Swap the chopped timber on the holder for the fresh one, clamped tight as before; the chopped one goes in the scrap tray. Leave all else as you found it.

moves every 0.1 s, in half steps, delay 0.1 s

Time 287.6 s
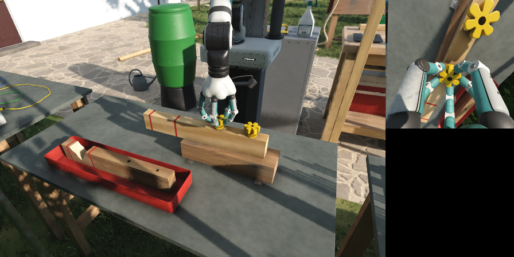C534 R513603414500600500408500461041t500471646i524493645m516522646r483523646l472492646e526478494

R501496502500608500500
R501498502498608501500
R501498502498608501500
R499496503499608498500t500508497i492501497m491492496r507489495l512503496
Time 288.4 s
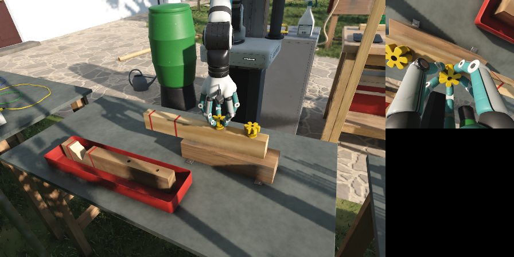C534 R513603414500600500454500589043t500470647i526492646m518523647r483525647l471491647e526478494

R498498501498536501500i501500500m500501500l499499500
R499498503498452501500t500497500i503499500m501502500r498501500l497498500
R499498503500404500500t500495500i507497500m504506499r496504499l495497499
R499498503500394500500t500495500i508495500m503505500l496498500
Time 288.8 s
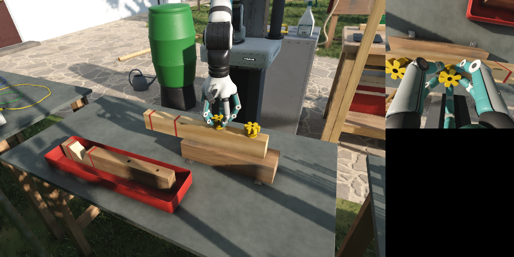C534 R513603414500600500458500591047t500468647i529493646m518524647r481526647l469490647e526478494

R499498503500392500500t500497500i507495500r498503500
R499498503500392500500i503498500
R499498503500392500500
R499498503500392500500i499500501
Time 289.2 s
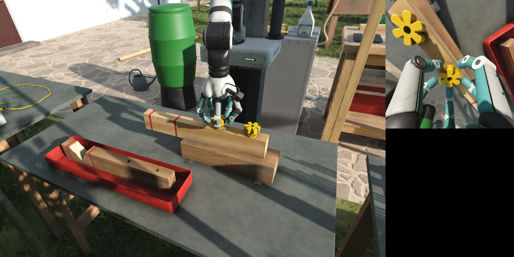C534 R513603414500600500406500534056t500464647i535488646m521528647r479529647l466489647e526478494

R499498503500392500500
R499498503500394500500
R499498503499394498500
R498498504499392498500
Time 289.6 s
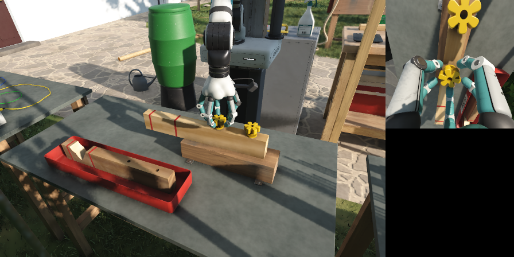C534 R513603414500600500410500457056t500464647i535488647m521528647r479529647l466489647e526478494

R497498502500392500500
R498498501500392500500
R501498502500392500500
R499498503500394500500
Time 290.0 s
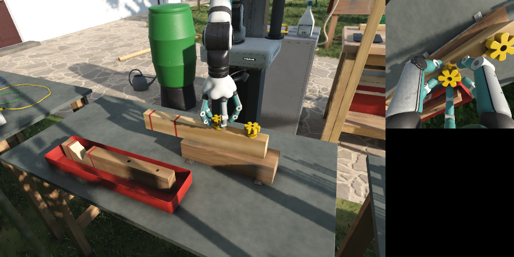C534 R513603414500600500468500405056t500464647i535488647m521528647r479529647l466489647e526478494

R499498503500394500500
R499498503500392500500
R499498503500392500500
R499498503500392500500
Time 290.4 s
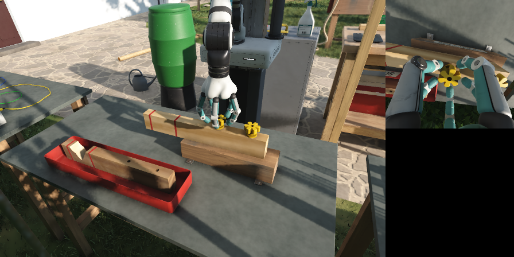C534 R513603414500600501545500411056t500464647i535488647m521528647r479529647l466489647e526478494

R499498503499392498500
R498498504499394498500
R498498504498394501500
R499498503498392501500
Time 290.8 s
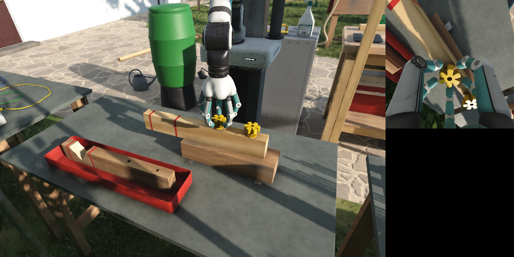C534 R513603414500600500595500469056t500464647i535488647m521528647r479529647l466489647e526478494

R501498502500392500500
R499498503500392500500
R499498503500392500500
R499496503500394500500t500503500i496502500m498497500r502497500l503501500
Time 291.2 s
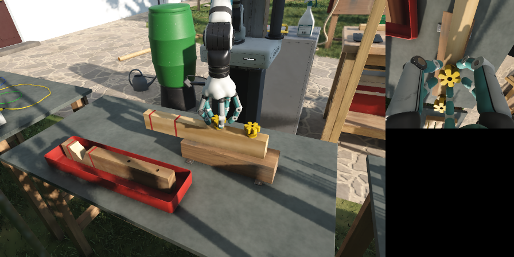C534 R513603414500600500588500547056t500464647i535488647m521528647r479529647l466489647e526478494

R499498503500394500500t500505500i495502500m497496500r503496500l505502500
R498498504499412498500i494502500m497496500r503496500
R498498504499454498500t500505500i494502500m497496500r503496500l505502500
Rt500505500i494502500m497496500r503496500l505501500
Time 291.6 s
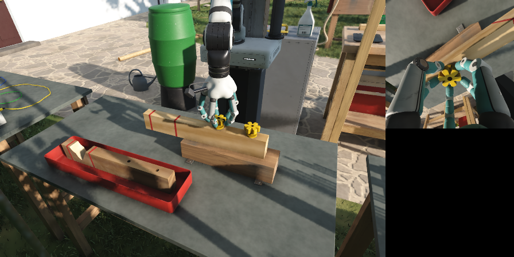C534 R513603414500600500539500592047t500468647i530490647m518525647r481526647l470490647e526478494

Rt500501500i499500499m497496500r503496500l505501500
R501498502500500500500t500499500m500500499r503495500l505501500
R501498502500520500500t500502499i497501498m499498499r501499499l501500499
R498498501500562500500t500507498i490503497m495493497r503495497l506502497
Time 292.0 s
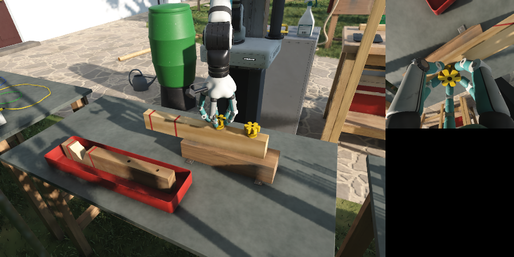C534 R513603414500600500539500592043t500468647i530490647m518524647r484522647l474491647e526478494

R499498503500594500500t500511496i484506494m491488494r507491494l511503494
R499498503500606500500t500513495i481507492m489485492r509488493l516503493
R499498503500608500500
R499498503500608500500
